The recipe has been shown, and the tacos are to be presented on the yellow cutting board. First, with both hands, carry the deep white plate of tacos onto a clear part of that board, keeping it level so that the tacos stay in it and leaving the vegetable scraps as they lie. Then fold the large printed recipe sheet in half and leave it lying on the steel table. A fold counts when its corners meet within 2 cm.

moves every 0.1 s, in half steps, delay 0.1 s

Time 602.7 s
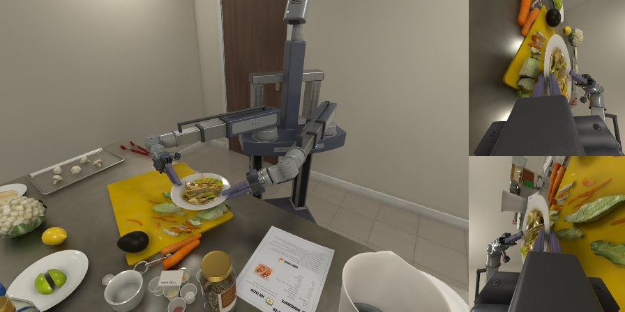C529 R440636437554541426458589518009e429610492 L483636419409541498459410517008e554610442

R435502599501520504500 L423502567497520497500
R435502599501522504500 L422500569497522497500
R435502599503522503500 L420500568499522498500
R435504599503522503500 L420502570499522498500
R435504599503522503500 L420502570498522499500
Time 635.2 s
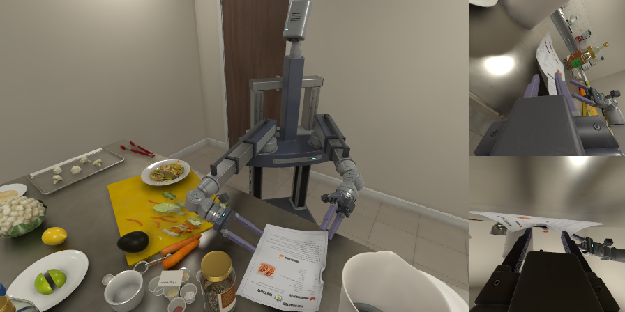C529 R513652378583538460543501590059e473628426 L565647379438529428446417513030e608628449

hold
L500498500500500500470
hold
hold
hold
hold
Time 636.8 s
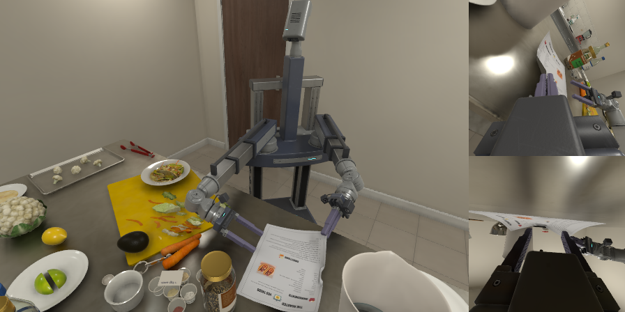C529 R513652378583538460543501590059e473628426 L564647378438530428446417513002e607628448

R519512484503500505500 L527498515
R522514479504500507500 L531496516
R520512480504500507500 L529496516
R516510486502500507500 L521498514
R510512492502500507500 L513498507
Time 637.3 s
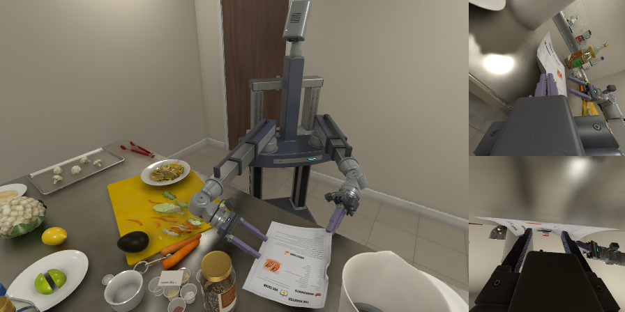C529 R517655374582542461543500590059e477628422 L570647381438530428446417513002e612628452

R505514497502500507500 L505498503
R500514500502500507500
R499510502503500505500
hold
hold
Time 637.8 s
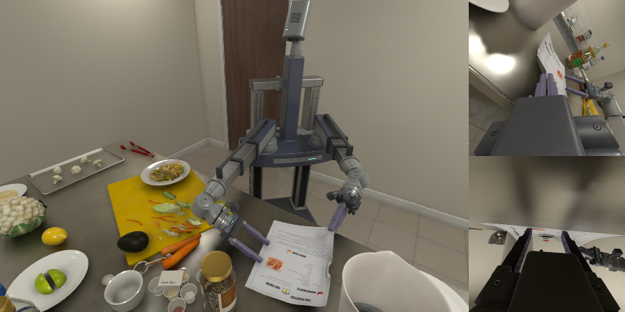C529 R518658373580547462543500590059e479628420 L571647382438530428446417513002e613628452

hold
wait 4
L501498498495502497500
L500494500489504493500
L500490500481506487500
L498486501474508481500
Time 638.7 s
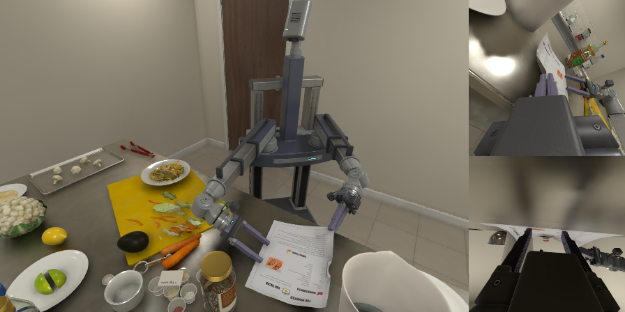C529 R518658373580547462543500590059e479628420 L571646382437529428443419517002e613628452

L495484503467508475500
L493482504466508472500
L490484506466508472500
L490484508468506473500
L487484509468504473500
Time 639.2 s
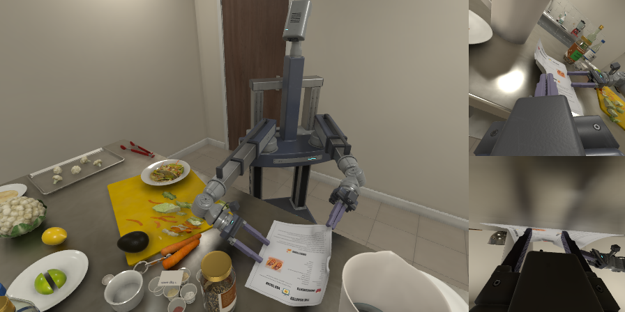C529 R518658373580547462543500590059e479628420 L569643383438523425430441540002e612628455

L485486511468502471500
L481488509468502471500
L480488511471500470500
L479490511471500470500
R502506501501500504500 L476490512473498468500
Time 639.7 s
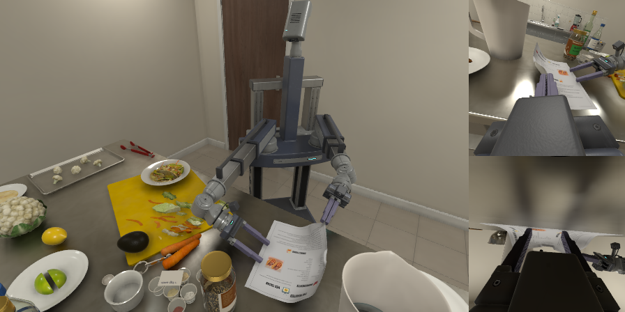C529 R518658373580546461543500590059e479628420 L565639386442517420419476553002e605628461

L476492514474498466500
L473494516474498466500
L473496516476496465500
L473498516478496465500
L473498516479496463500
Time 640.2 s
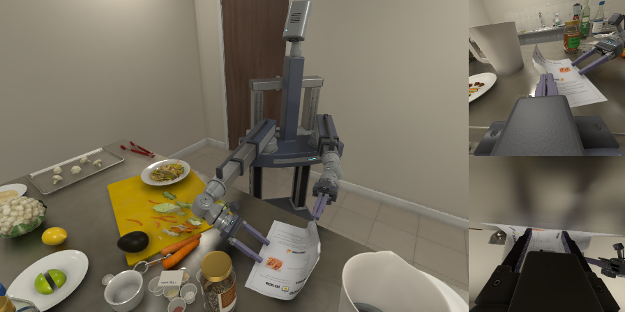C529 R518658373580546461544500590059e479628420 L559638390449516416416508553002e599628466

L473500516481496464500
L474500514484496467500
L476500514487496470500
L479502511488496474500
L481502509490498475500
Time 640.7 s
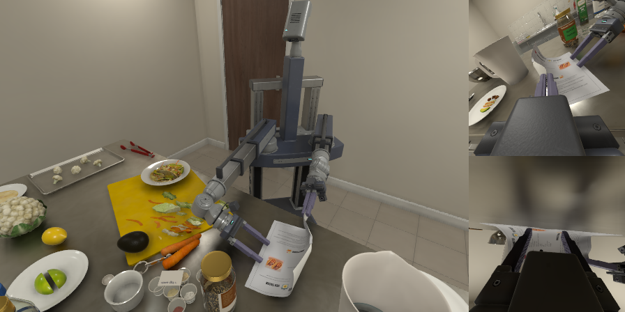C529 R518658373580546461544500590059e479628420 L552639393456516412420539547002e590628471

L483502508492498477500
L483504510492498477500
L483504510492498475500
L481504509493498473500
L479506511492496469500
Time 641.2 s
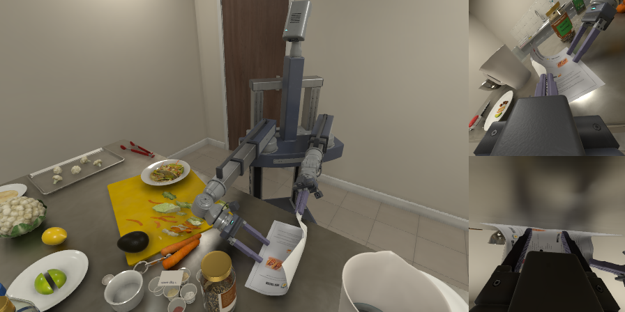C529 R518658373580546461544500590059e479628420 L548640396461518410429557542002e584628475

L476508514491496464500
L476510514492498461500
L474510514492498459500
L474512514493500457500
L476512514493500457500
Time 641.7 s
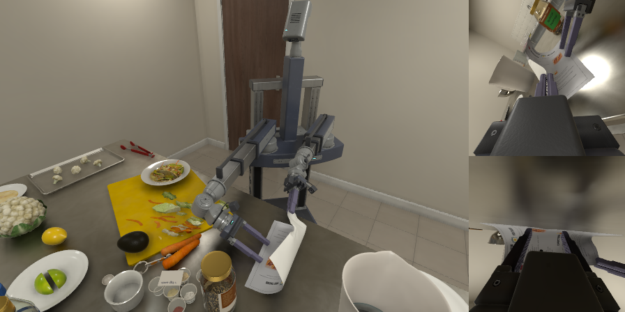C529 R518658373580546461544500590059e479628420 L541642399469522407450579535002e575628478

L478514515495502457500
L476514512497502458500
L479516511499502458500
L481518509499504458500
L485518511500506459500
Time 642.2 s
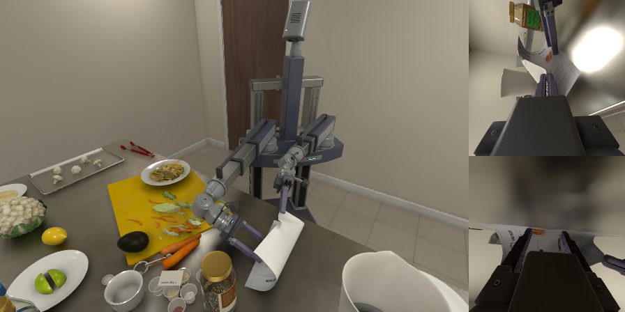C529 R518658373580546461544500590059e479628420 L535646403477527407481593532002e566628481

L485518509500508459500
L486520507502508459500
L488522505504508462500
L490526506509506473500
L495526503511502488500
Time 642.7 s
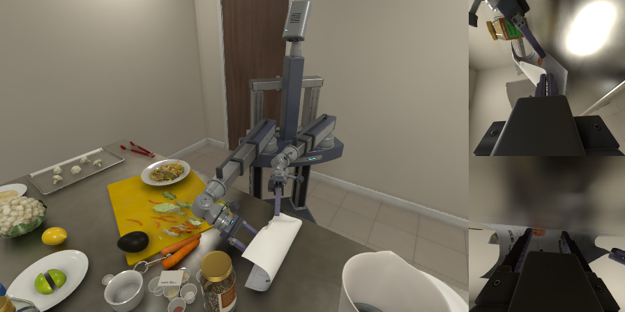C529 R518658373580546461544500590059e479628420 L532651405481535408515593533002e560628482

L498518501509500496500
hold
hold
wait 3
L502504499504500501500
L502510501506500500500
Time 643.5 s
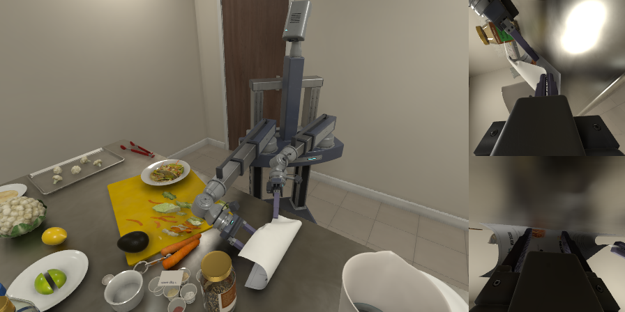C529 R518658373580546461544500590059e479628420 L531654405482541410518591538002e558628481

L502514501509500498500
L502514501509500498500
L501512498509500498500
L501510498
hold
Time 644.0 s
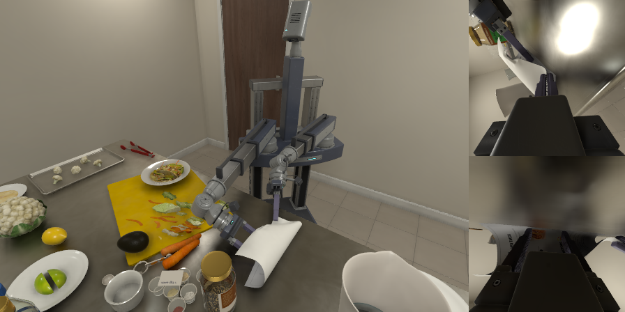C529 R518658373580547461544500590059e479628420 L531657406482545412519589542002e558628480

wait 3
R498496501498500499500
R491484504496500493503
R473462509492500483500
R456442517488500476509 L501506498504498499500
R446432523485500471500
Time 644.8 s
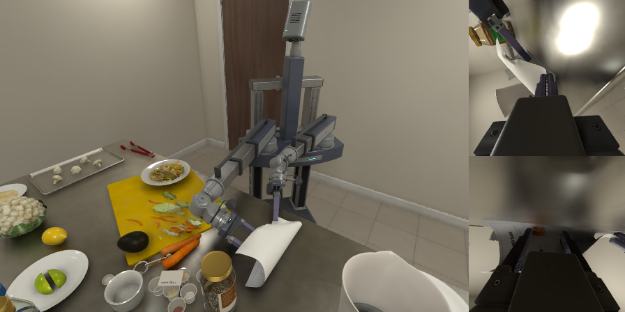C529 R514653375583539460544500590060e473628423 L531657406482545412519589542002e558628480

R451428529485500469513
R471424532485500469500
R499424537485500469503
R533436542488498474500
R557452542492498481500
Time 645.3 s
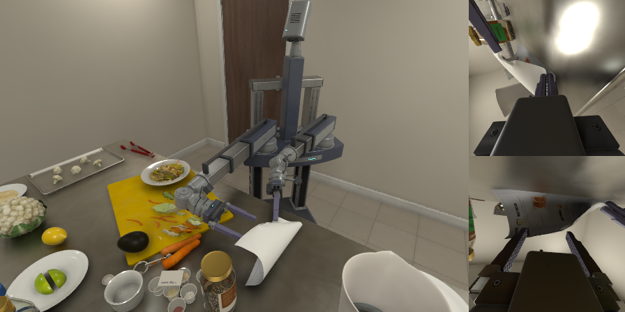C529 R507638382589514456544501590079e465628430 L531657406483545412519589542002e558628480

R578474535496500491500
R584492526
R582512509502500507500
R574530493507500514500
R559552480511500521500
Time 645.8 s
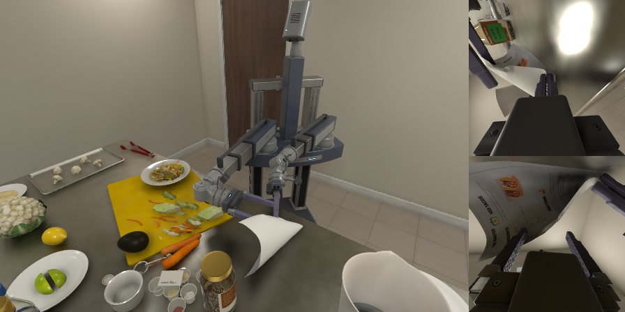C529 R524632389590506456544500590079e480628439 L531657406483545412519589542002e558628480

R547570479515500531500
R535580478516500533500
R531578477518500534500
R528564478515500529500
R526546480509500521500
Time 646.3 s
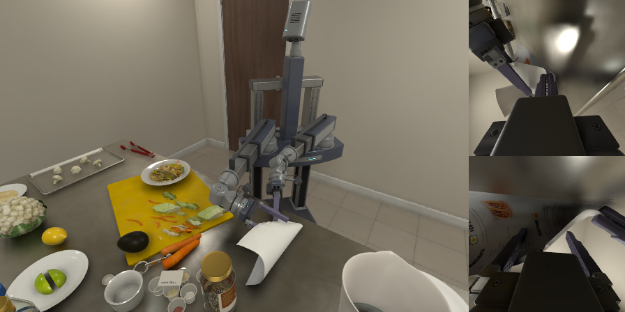C529 R535648385585531458544500590079e491628434 L531657406483545412519589542002e558628480

R523530481506500516500
R523522481505500512500
R523516483504500507500
R524512486503500505500
R518508488
